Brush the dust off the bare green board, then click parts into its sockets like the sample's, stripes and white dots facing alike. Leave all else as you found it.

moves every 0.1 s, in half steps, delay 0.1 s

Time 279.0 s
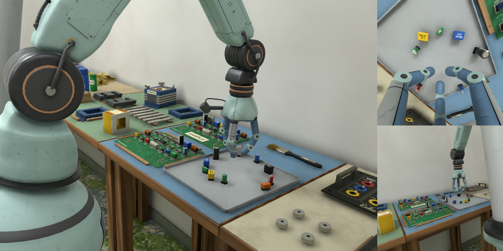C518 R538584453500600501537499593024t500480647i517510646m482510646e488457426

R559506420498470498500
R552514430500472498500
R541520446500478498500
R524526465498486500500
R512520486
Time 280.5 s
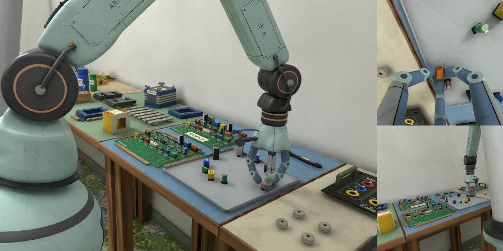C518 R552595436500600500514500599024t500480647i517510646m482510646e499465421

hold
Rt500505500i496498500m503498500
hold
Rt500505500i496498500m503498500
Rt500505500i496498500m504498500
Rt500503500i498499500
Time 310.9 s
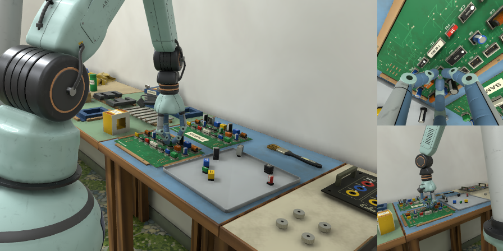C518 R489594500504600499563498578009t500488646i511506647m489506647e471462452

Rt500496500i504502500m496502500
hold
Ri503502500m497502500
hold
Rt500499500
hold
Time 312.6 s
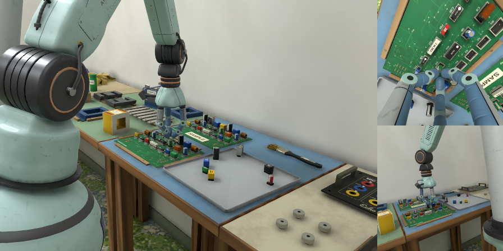C518 R490588500501600499575500567003t500491646i508505647m492505647e470459449

R500502500502512502500t500505500i496498500m505497500
R500508500t500505497i493496496m507496496
R500512500t500505498i494496497m506496497
R500514500i494496497m506496497
R500514498t500505498m506497497
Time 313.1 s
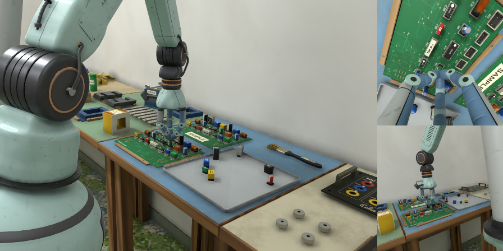C518 R490591500500600500578500563000t500493647i507504647m494504647e471460450

R500516498
R498520500t500511494i486492491m514492491
R498526500t500526482i469482472m531482472
R498530498t500537469i458476450m542476450
R498534498t500538467i457475446m543475446
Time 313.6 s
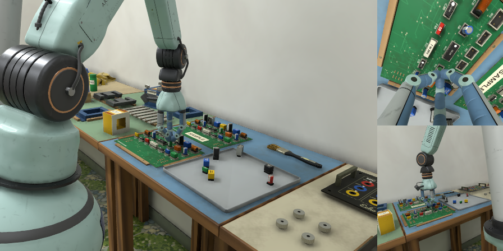C518 R490591500501600501578499563000t500494646i506503647m494503647e471461450

hold
hold
R498522498t500534471i459477453m541477452
R498506498t500520485i473485476m527485476
R499486496t500500497i496498495m504498495
R503464491498502500500t500494501i505503500m495503500
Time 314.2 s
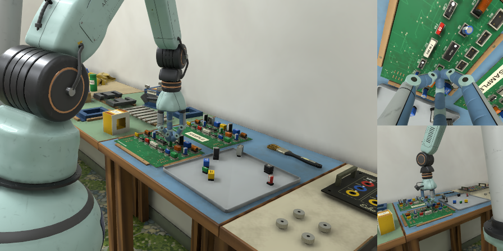C518 R490591500500600500578500563000t500494646i506503647m494503647e471460449

R514458475500512500500t500484501i515509500m485509500
R526466455500520500500i513508501m487508501
R537480433500528500500
R543490419500532500500
R548498414500536500500
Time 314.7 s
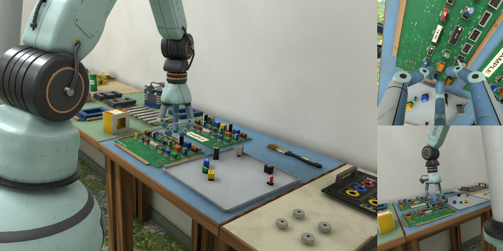C518 R496583488500600501587500549028t500478647i519511646m481511646e471453438

R551500410498538500500
R549500410498536500500
R547500410500536500500
R545502413500536498500
R546506417498534498500
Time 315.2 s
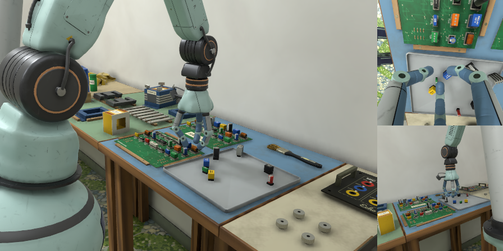C518 R510583464500600501599500516030t500477647i520511646m480511646e475450427

R542514428498530500500
R534522439498526500500
R521526460500518498500
R511526480500508498500
R503516493
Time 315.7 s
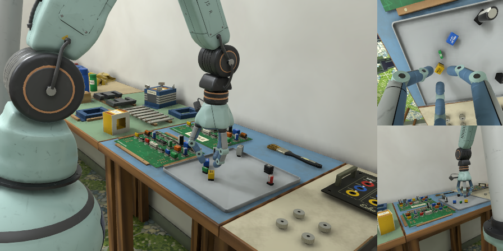C518 R519588448500600501600500492030t500477647i520511646m480511646e481452424

hold
hold
hold
R502508502
R502518502
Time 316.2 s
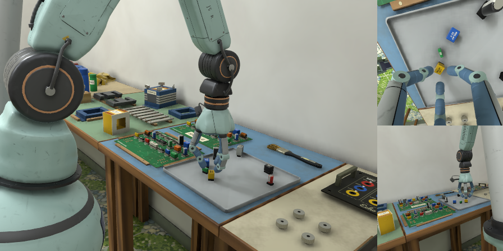C518 R519590447501600501600500492030t500477647i520511646m480511646e482453425

R500524502
R500522500
R500514500
hold
hold
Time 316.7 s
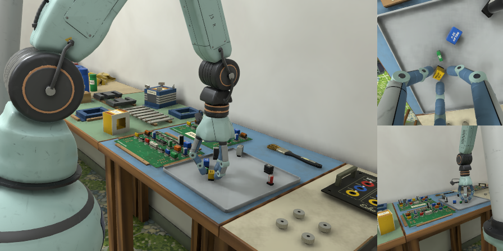C518 R519595448501600501600500492030t500477647i520511646m480511646e485455426

Rt500505500i496498500m504498500
hold
Rt500505500i496498500m504498500
Rt500505500i496498500m504497500
Rt500505500i496498500m504497500
Rt500501499i499499499m502499499
Rt500504498i495497497m506497497
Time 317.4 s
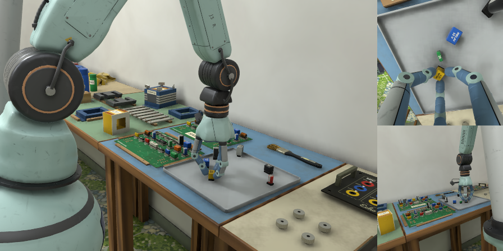C518 R519594448501600501600500492020t500483648i516509647m484509647e484455426

Rt500507496i491494495m510494495
Rt500509495i489494494m511493494
Rt500509496
Ri490494495
hold
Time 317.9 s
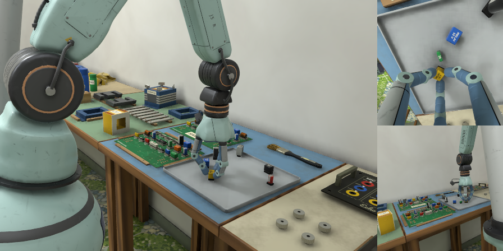C518 R519595448501600501600500492018t500484646i515509646m485509646e485455426

hold
R500498500
R500494500
R500482500
R500470500
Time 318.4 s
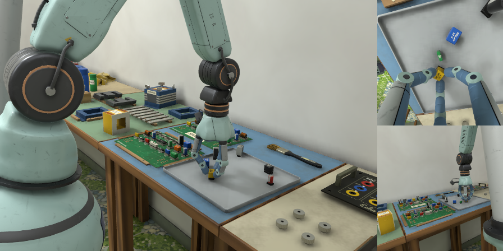C518 R519593448500600500600500492018t500484646i515509646m485509646e483454426

R499456506500492500500
R496448511498480500500
R491456520498464500500
R489472528500452500500
R486486535500442502500
